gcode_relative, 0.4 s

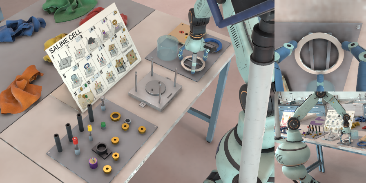R 382 -313 17, 0 0 -100, 49 87 0, 106, tips 0 -64 147, 52 30 147, -52 30 147. Base. Camera -181 870 1100, 43 -57 -70, -80 -60 -1

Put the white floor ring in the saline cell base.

G91 G1 X0.2 Y0.0 Z26.9 A0.0 B0.0 C0.0 S91.3
